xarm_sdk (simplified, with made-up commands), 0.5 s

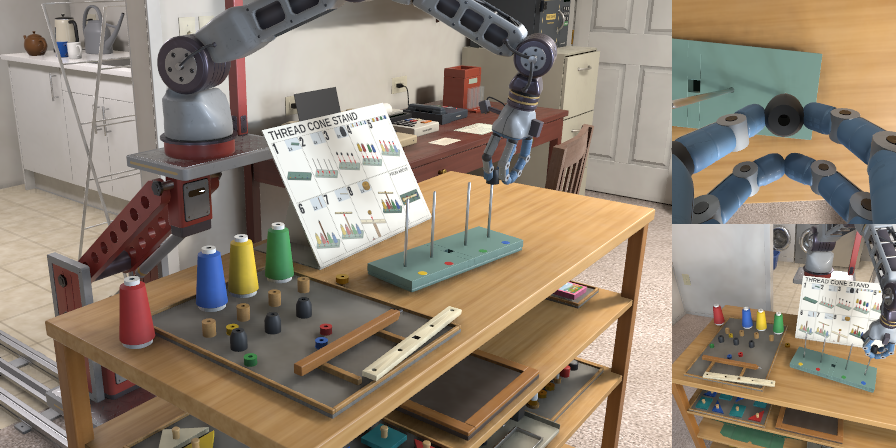R 833 267 168, -21 0 -98, 4 100 -1, 21, tips 18 -18 146, 18 19 146, -18 6 142, -18 -6 142. Base. Camera 1521 -1093 564, -61 73 -32, 77 64 0
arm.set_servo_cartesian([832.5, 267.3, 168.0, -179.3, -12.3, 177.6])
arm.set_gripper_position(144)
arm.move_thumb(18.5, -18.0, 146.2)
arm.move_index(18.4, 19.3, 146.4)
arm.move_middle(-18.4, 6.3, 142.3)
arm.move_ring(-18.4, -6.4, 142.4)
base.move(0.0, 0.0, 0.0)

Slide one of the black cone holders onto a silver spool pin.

arm.set_servo_cartesian([832.4, 267.2, 85.0, -179.4, -12.3, 177.6])
arm.set_gripper_position(43)
arm.move_thumb(18.4, -5.7, 141.5)
arm.move_index(18.4, 1.6, 139.6)
arm.move_middle(-18.4, 2.5, 140.6)
arm.move_ring(-18.4, -3.2, 140.5)
base.move(-0.2, 0.0, 0.0)
